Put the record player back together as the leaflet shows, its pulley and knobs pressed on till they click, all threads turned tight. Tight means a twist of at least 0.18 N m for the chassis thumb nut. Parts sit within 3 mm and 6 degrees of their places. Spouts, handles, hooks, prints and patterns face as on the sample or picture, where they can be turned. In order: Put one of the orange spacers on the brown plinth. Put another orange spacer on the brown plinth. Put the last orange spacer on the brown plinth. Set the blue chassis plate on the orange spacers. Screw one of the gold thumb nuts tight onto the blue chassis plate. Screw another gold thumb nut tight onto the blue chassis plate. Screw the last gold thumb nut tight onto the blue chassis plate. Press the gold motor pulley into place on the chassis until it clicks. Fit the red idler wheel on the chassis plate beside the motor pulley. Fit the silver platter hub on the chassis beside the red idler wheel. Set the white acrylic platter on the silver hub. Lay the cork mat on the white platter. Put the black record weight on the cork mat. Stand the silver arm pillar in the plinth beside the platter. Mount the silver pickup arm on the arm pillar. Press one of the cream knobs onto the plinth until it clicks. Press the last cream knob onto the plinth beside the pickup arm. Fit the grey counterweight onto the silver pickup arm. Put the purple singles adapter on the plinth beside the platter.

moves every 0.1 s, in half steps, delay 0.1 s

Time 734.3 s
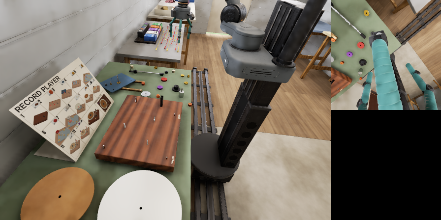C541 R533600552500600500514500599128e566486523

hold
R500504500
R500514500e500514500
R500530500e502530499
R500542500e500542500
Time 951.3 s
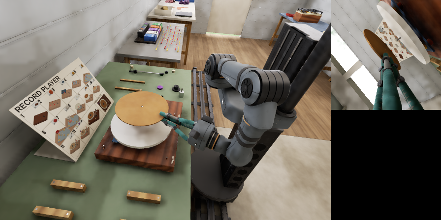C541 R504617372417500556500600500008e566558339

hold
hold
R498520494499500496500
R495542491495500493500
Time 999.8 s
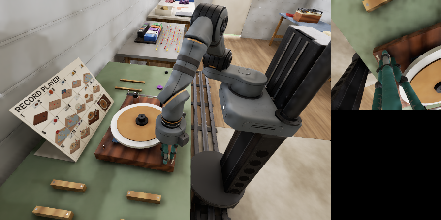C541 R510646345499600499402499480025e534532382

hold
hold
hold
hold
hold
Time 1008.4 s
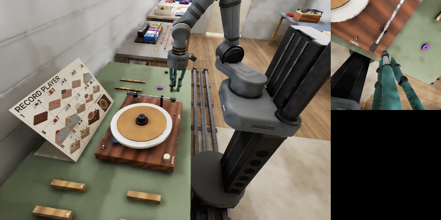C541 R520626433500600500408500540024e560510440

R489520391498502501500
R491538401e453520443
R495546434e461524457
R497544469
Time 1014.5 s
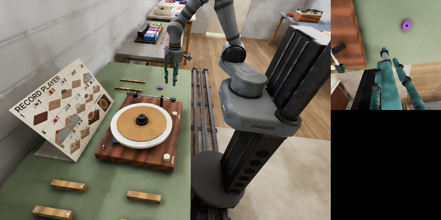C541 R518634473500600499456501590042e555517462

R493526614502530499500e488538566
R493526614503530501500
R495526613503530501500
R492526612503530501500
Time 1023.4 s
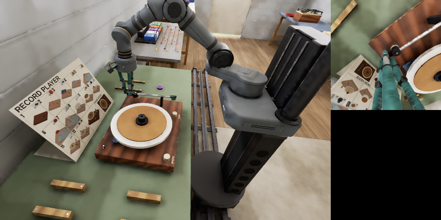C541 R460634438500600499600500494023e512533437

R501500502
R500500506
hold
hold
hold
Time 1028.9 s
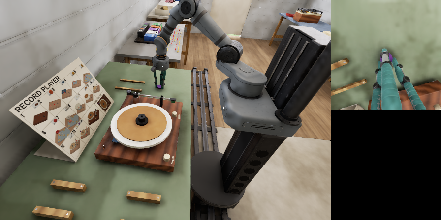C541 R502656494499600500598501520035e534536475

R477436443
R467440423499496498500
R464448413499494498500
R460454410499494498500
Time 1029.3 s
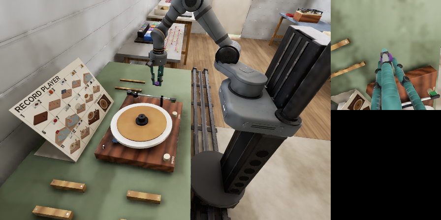C541 R495643479499600500597500524035e534527463

R460454410499494498500
R460454410500494500500
R462452410498494501500e498484448
R463452411498496501500e497488452
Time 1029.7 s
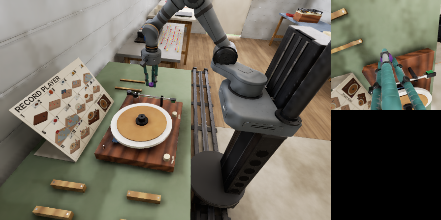C541 R487633459500600500596500528035e532522450

R461456412500496500500
R460468408500494500500
R457478403500494500500
R457490401500494500500
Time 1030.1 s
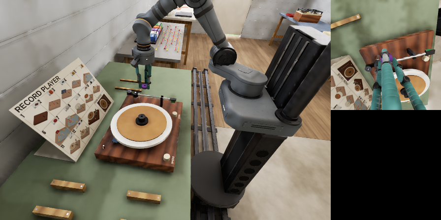C541 R479626442500600500595500531035e531521442

R457498401498494501500
R457502401498496501500
R457502401498496501500
R457502401500494500500
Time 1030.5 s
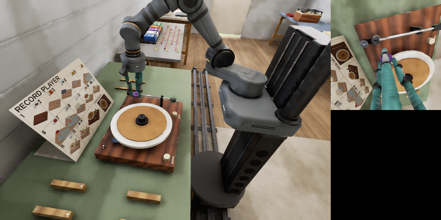C541 R469625417500600500594500535035e521524426

R457502403500494500500
R457502401501494502500
R457502401499494503500
R457502401
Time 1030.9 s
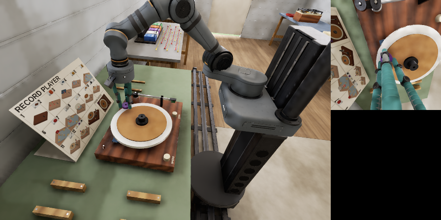C541 R460626396500600500592500539035e512530411

R457502401498496501500
R457504401501494502500
R457508401501494502500
R459524406501494502500
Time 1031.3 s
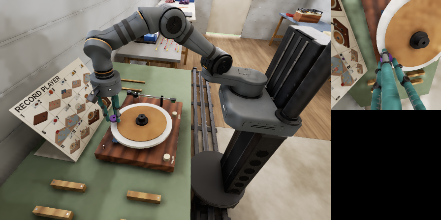C541 R451626374501600500590499543035e504539395

R464542420499494503500
R475548450499496503500
R485540478
R494524496
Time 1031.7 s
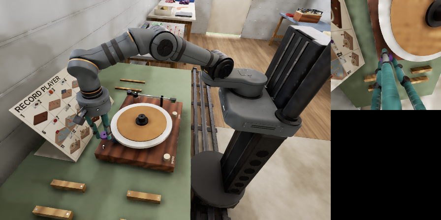C541 R446636362500600500589500545035e499551385

hold
R500502500
R500500500500498500500
hold
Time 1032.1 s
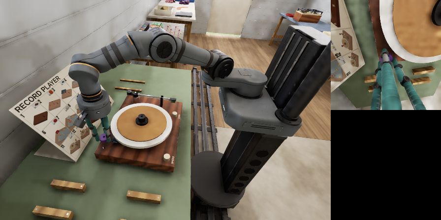C541 R445637362500600500589500545035e498551386

R500500500
R501502497
R498506488
R495512476
R495514476
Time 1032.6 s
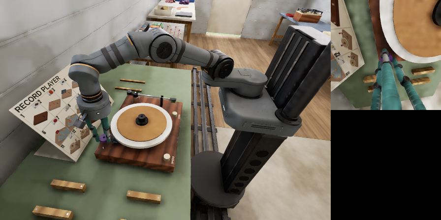C541 R445638361500600499589500546035e498553383

R496514482
R497514492
R497514499
R500514500
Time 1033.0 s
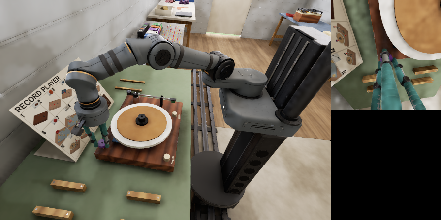C541 R444641357500600500589500546035e497556381

R500514500
R500514500
R498516501e500512504
R500516500e498518505
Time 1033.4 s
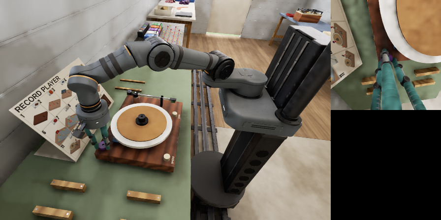C541 R444644357500600500589500546035e497558382

R500516500e499512503
R500510500
hold
hold
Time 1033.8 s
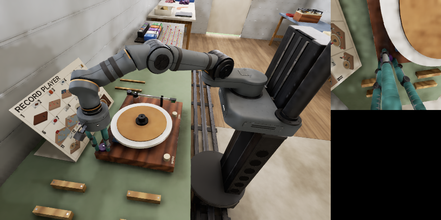C541 R444646358500600500589500546035e496559382

R500500500500500500513
hold
hold
hold
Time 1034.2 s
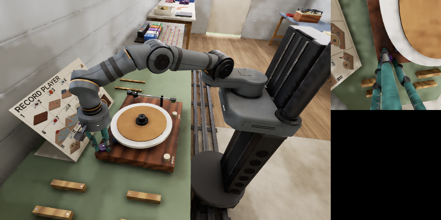C541 R444646357500600500589500546042e497559382

hold
hold
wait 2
R500482500
R503460501
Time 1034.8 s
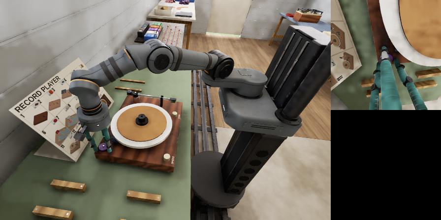C541 R444646358500600500589500546048e497558382

R508434504
R520416508
R541418519
R564428529502500499540
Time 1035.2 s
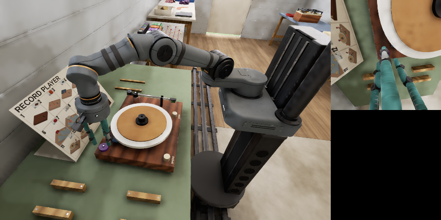C541 R446634358499600499589501546048e499550383

R575436536501500497540
R577438535499500498540
R577440535499500498540
R577440535501500497537
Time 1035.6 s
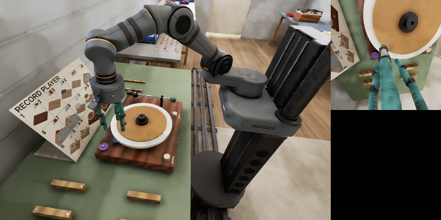C541 R463617366499600499589502546068e516528396

R576440534
R573442530
R557454526
R539472518
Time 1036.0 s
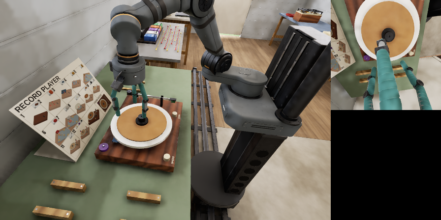C541 R478605373498600499589502546101e530518404

R520488508
hold
R500500500
hold
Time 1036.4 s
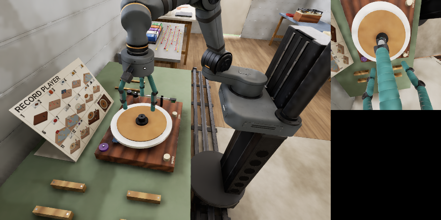C541 R482602374500600500589501546100e532516405

hold
hold
hold
hold
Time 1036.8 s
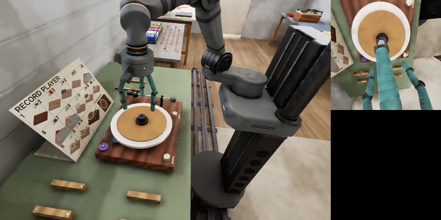C541 R482602375500600500589500546100e531516405

hold
hold
hold
hold
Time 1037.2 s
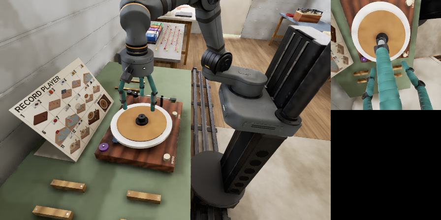C541 R482602374500600500589500546100e531516405

done
